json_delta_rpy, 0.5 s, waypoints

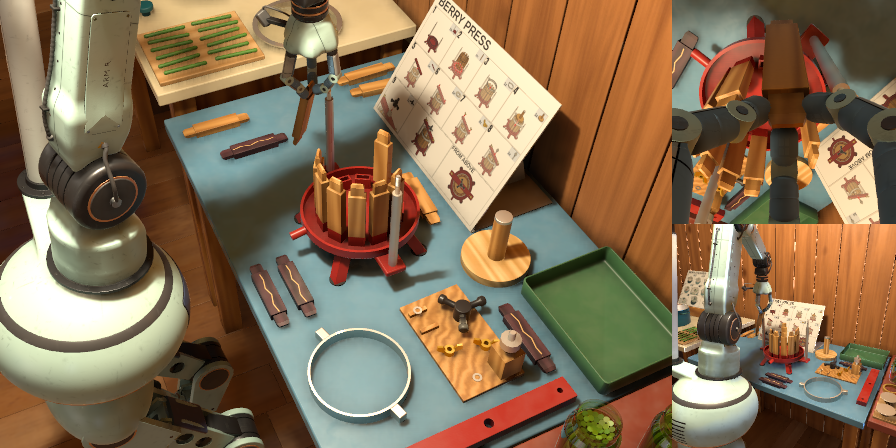R 369 108 293, 0 1 -100, 99 14 1, 15, tips 0 -18 146, 18 11 146, -6 4 142. Base. Camera -53 -915 1136, 28 62 -73, 91 -42 -1

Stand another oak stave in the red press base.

{"arm": {"position": {"x": 21.6, "y": -75.9, "z": -26.1}, "rotation": {"roll": -0.6, "pitch": -0.1, "yaw": -8.5}, "grip": 0.00, "thumb": {"thumb_x": 0.0, "thumb_y": 7.9, "thumb_z": -3.5}, "index": {"index_x": -8.7, "index_y": -10.3, "index_z": -5.2}, "middle": {"middle_x": 0.3, "middle_y": -0.1, "middle_z": -0.2}}, "base": {"forward": -0.1, "left": 0.0, "turn_left": 0.0}}
